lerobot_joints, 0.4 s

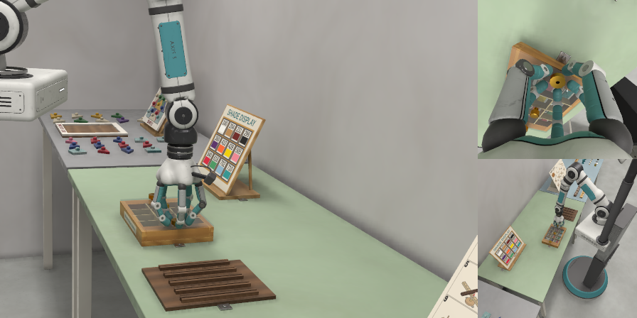R joints -9 46 123 -1 11 -165, 452 59 917, 0 0 -100, -99 10 0, 36, tips 0 -26 146, 25 -8 146, 16 21 146, -15 21 146, -25 -8 147. Torso joints 878. Base. Camera 515 -1425 1394, 5 98 -21, 100 -4 6
{"j1.pos": -8.5, "j2.pos": 46.5, "j3.pos": 122.9, "j4.pos": -0.7, "j5.pos": 10.7, "j6.pos": -164.8, "grip.pos": 23, "thumb_x.pos": 0.0, "thumb_y.pos": -26.3, "thumb_z.pos": 146.5, "index_x.pos": 24.7, "index_y.pos": -8.0, "index_z.pos": 146.5, "middle_x.pos": 15.7, "middle_y.pos": 21.1, "middle_z.pos": 146.2, "ring_x.pos": -15.2, "ring_y.pos": 21.2, "ring_z.pos": 146.5, "little_x.pos": -24.8, "little_y.pos": -7.9, "little_z.pos": 146.7, "t1.pos": 877.9, "forward.pos": 0.0, "left.pos": 0.0, "turn_left.pos": 0.0}

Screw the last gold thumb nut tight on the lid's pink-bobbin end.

{"j1.pos": -8.5, "j2.pos": 46.4, "j3.pos": 123.2, "j4.pos": -0.9, "j5.pos": 10.2, "j6.pos": -162.3, "grip.pos": 17, "thumb_x.pos": 0.0, "thumb_y.pos": -21.3, "thumb_z.pos": 146.4, "index_x.pos": 19.7, "index_y.pos": -7.0, "index_z.pos": 146.5, "middle_x.pos": 12.7, "middle_y.pos": 18.1, "middle_z.pos": 146.2, "ring_x.pos": -12.2, "ring_y.pos": 17.2, "ring_z.pos": 146.5, "little_x.pos": -19.2, "little_y.pos": -5.8, "little_z.pos": 146.7, "t1.pos": 877.9, "forward.pos": 0.0, "left.pos": 0.2, "turn_left.pos": 0.0}
